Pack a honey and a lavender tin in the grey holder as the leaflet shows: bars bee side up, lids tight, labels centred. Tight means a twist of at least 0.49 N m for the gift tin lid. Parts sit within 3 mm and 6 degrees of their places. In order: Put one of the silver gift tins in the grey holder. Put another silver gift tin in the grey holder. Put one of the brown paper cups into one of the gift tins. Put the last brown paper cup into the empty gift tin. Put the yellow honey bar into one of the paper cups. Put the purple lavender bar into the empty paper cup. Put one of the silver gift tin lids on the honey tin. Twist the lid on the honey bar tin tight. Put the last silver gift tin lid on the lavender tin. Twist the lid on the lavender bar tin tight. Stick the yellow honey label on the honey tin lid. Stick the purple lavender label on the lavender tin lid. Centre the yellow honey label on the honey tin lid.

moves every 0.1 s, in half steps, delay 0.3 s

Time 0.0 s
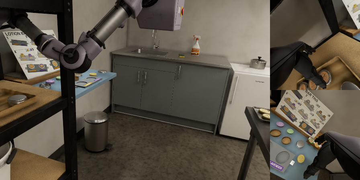C519 R435549613500600500405500532096t515488623i526605624m505606625r484606622l460602603e504436629 L354548448500600500595500468096t515512623i526395624m505394625r484394622l460398603e449535429

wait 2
B498500500
B495500500
B493500500
B492500500
B491500500
B490500500
B490500500
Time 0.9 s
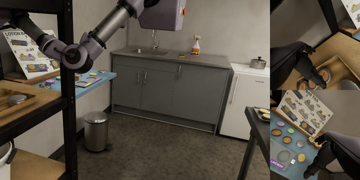C519 R437549613500600500405500532096t515488623i526605624m505606625r484606622l460602603e506436628 L356548447500600500595500468096t515512623i526395624m505394625r484394622l460398603e451535428

B491500500
B492500500
B493500500
B494500500
B496500500
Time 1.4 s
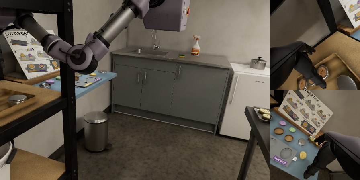C519 R443549611500600500405500532096t515488623i526605624m505606625r484606622l460602603e511436626 L362548446500600500595500468096t515512623i526395624m505394625r484394622l460398603e456535426

hold
hold
hold
hold
hold
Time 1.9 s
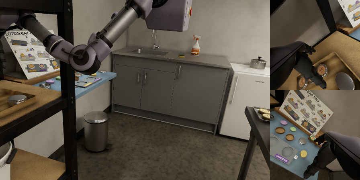C519 R444549610500600500405500532096t515488623i526605624m505606625r484606622l460602603e513436626 L363548445500600500595500468096t515512623i526395624m505394625r484394622l460398603e458535426

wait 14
L500518500
L500536500
L501552502
L500556500
L502560499
L506558498
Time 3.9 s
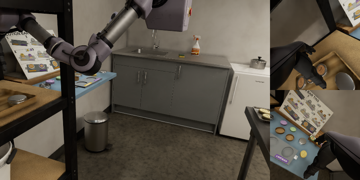C519 R444549610500600500405500532096t515488623i526605624m505606625r484606622l460602603e513436626 L363552445500600500595500468096t515512623i526395624m505394625r484394622l460398603e459536426

L523550493
L544540486
L567522477
L583508471
L586500469
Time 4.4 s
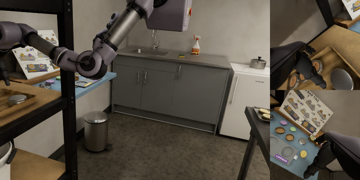C519 R444548610500600500405500532096t515488623i526605624m505606625r484606622l460602603e513436626 L366568444500600500595500468096t515512623i526395624m505394625r484394622l460398603e468542424

L580500471
L566500478
L545500485
L523500493
L507500496
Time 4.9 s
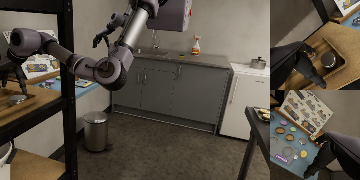C519 R444548610500600500405500532096t515488623i526605624m505606625r484606622l460602603e513436626 L385570437499600500595500468096t515512623i526395624m505394625r484394622l460398603e484541406

L500500500
hold
B499500500
B493498500
B481494500
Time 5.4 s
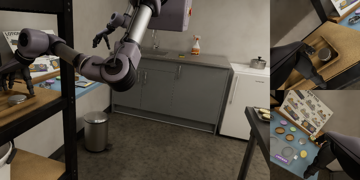C519 R444548610500600500405500532096t515488623i526605624m505606625r484606622l460602603e513436626 L392570435500600500595500468096t515512623i526395624m505394625r484394622l460398603e489538399

B466490500
B455486500
B447484500
B442482500
B440482500
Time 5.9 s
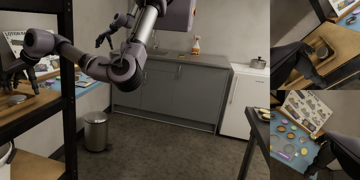C519 R454548610500600500405500532096t515488623i526605624m505606625r484606622l460602603e526436625 L402570435500600500595500468096t515512623i526395624m505394625r484394622l460398603e502538398

B443483501
B450485501
B460488500
B472492500
B487496500
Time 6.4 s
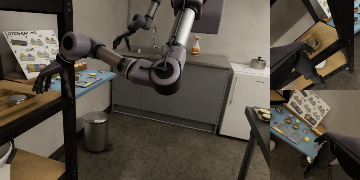C519 R483549609500600500405500532096t515488623i526605624m505606625r484606622l460602603e551436624 L431570434500600500595500468096t515512623i526395624m505394625r484394622l460398603e528538397

B499499504
B506499513
B510497526
B514496539
B517495549
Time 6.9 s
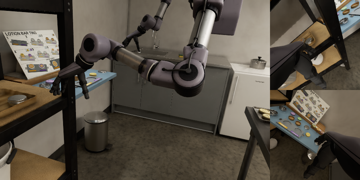C519 R496549608500600500405500532096t515488623i526605624m505606625r484606622l460602603e564436624 L444570433500600500595500468096t515512623i526395624m505394625r484394622l460398603e542538397

B521494558
B523494566
B526493573
B527493576
B529493579
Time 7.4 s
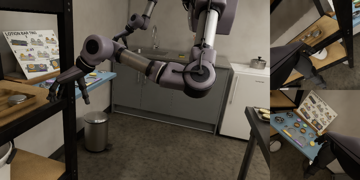C519 R469549595500600500401500515096t515488623i526605624m505606625r484606622l460602603e529436622 L449570414500600500599500485096t515512623i526395624m505394625r484394622l460398603e553538394

B528493577
B528493576
B526493573
B524494566
B520495555
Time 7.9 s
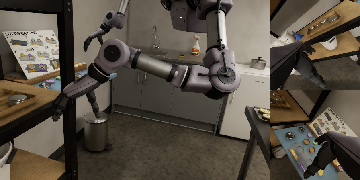C519 R433549565500600500401500486096t515488623i526605624m505606625r484606622l460602603e483436607 L464570385500600500599500514096t515512623i526395624m505394625r484394622l460398603e570538396

B516496545
B513497536
B509498524
B504499511
hold
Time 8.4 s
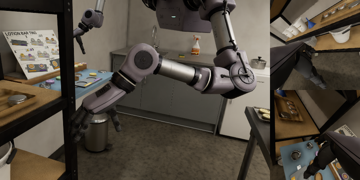C519 R412548536500600500406500466096t515488623i526605624m505606625r484606622l460602603e454436589 L481570366500600500594500534096t515512623i526395624m505394625r484394622l460398603e581538399

hold
hold
hold
hold
hold
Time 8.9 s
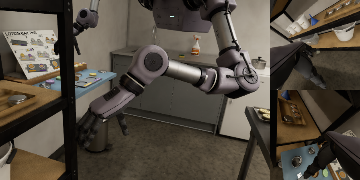C519 R410549531500600500407500463096t515488623i526605624m505606625r484606622l460602603e452436587 L484570364500600500593500537096t515512623i526395624m505394625r484394622l460398603e582538400

R497498503
R491494511500502503500
R483488520500504506500
R476484528499506508500
R472482535501510510500
R466480547502512512500
R464476557502514514500
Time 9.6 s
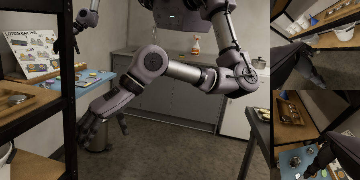C519 R408547533498600500407498464096t515488623i526605624m505606625r484606622l460602603e453437590 L484570364500600500593500537096t515512623i526395624m505394625r484394622l460398603e582538400

R463476568502516514500
R466478574503516513500
R469482584505520512500
R477486590505522509500
R484494595505522506500
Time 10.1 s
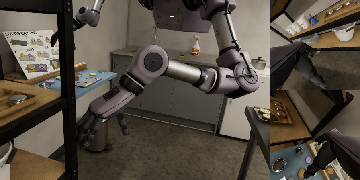C519 R398541548486599502404487476096t515488623i526605624m505606625r484606622l460602603e462443608 L484570364500600500593500537096t515512623i526395624m505394625r484394622l460398603e582538399

R495504596505522503500
R505516593506522498500
R517530588505522493500
R525540576504518489500
R533548564501516486500
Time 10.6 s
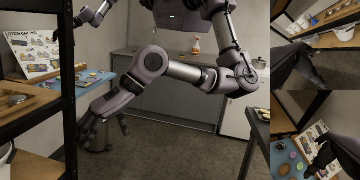C519 R393539573482598509402482495096t515488623i526605624m505606625r484606622l460602603e477460626 L484570364500600500593500537096t515512623i526395624m505394625r484394622l460398603e582538399

R532550549498512486500
R522544532498506491500e554618504
R510536518499500496500e545620488
R503530503e538622473
R498530491500496500500e529622460
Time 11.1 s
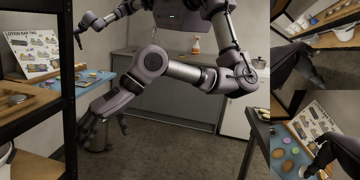C519 R400550589493599512401493508096t515488623i526605624m505606625r484606622l460602603e490482633 L484570364500600500593500537096t515512623i526395624m505394625r484394622l460398603e582538400

R496532477497494500500
R496532464496492498500
R494530453497492497500
R493528443497490497500
R494526434495486497500
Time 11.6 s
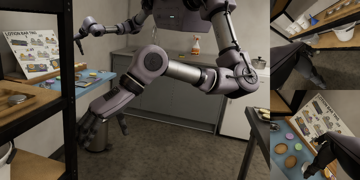C519 R401559588496600509400495505096t515488623i526605624m505606625r484606622l460602603e500519622 L484570364500600500593500537096t515512623i526395624m505394625r484394622l460398603e582538400

R494520434495486497500
R493514433495486497500
R494510431495486497500
R494508434496486498500
R495504441496488498500
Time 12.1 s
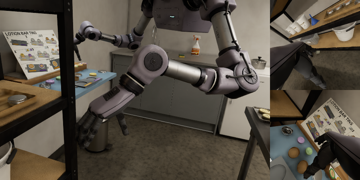C519 R399565574498600505400498495096t515488623i526605624m505606625r484606622l460602603e498536604 L484570364500600500593500537096t515512623i526395624m505394625r484394622l460398603e582538400

R496500449496490498500
R496500459497490500500
R500500469497492500500
R500500482
R498498491500498500500
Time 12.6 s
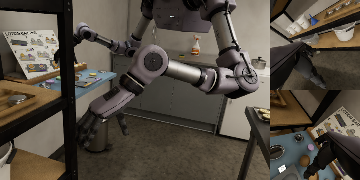C519 R398567557500600501401500484096t515488623i526605624m505606625r484606622l460602603e495545586 L484570364500600500593500537096t515512623i526395624m505394625r484394622l460398603e582538400

hold
hold
hold
hold
hold
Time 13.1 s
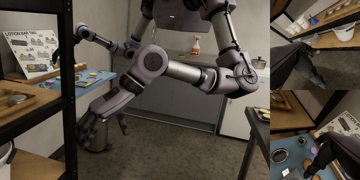C519 R398567552500600500402500480096t515488623i526605624m505606625r484606622l460602603e494547581 L484570364500600500593500537096t515512623i526395624m505394625r484394622l460398603e582538400

Rr500498500
Rr502475500l502490504
Rr505445484l508461504
Rr505440458l512439483
Rr502461446l510448455
Rr500488463l504475457
Rr500498483l500497475
Rr500500495l500500493
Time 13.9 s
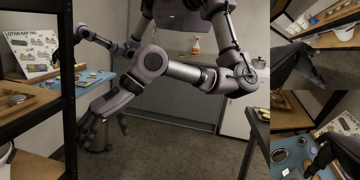C519 R398567552500600500402500480096t515488623i526605624m505606625r489545595l471550599e494547581 L484570364500600500593500537096t515512623i526395624m505394625r484394622l460398603e582538399

R499502498t500502501i500498501m500498500l500500495
R488512489t500501500i500497501m500499500
R476524478t500509502i500496501m500496500r500500499l500500497
R460536466t500503501m500498500
R448546458t500505501
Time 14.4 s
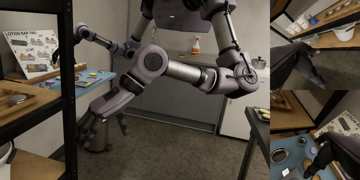C519 R398567552500600500402500480096t515488623i526605625m505606625r489540567l473537562e494547581 L484570364500600500593500537096t515512623i526395624m505394625r484394622l460398603e582538399

R443552451500502500500t500499500m500498500l500500501
R440554451
R442554450
R447548456
R460538466
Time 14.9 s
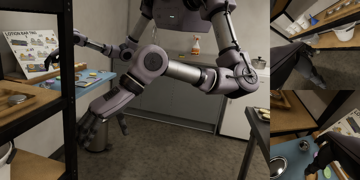C519 R385579542501600500402501480093t515494625i525601626m505602625r489540566l473537559e485547561 L484570364500600500593500537096t515512623i526395624m505394625r484394622l460398603e582538400

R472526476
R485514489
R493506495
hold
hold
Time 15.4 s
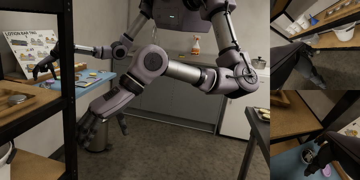C519 R374589533501600500402501480094t515493624i525601626m505601625r489540566l473537560e477543551 L484570364500600500593500537096t515512623i526395624m505394625r484394622l460398603e582538400

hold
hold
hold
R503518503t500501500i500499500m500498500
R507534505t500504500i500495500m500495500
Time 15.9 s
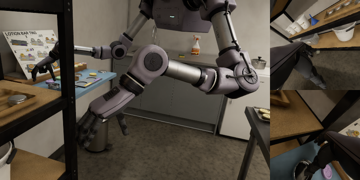C519 R374589532500600500402500480094t515493624i525601626m505601625r489540566l473537560e477543550 L484570364500600500593500537096t515512623i526395624m505394625r484394622l460398603e582538400

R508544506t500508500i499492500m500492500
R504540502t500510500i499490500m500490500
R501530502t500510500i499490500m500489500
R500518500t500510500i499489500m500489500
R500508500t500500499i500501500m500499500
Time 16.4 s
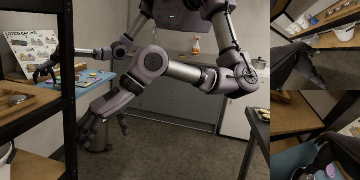C519 R375595533500600500402500480084t515497625i525596626m505597625r489540566l473537560e478544551 L484570364500600500593500537096t515512623i526395624m505394625r484394622l460398603e582538399

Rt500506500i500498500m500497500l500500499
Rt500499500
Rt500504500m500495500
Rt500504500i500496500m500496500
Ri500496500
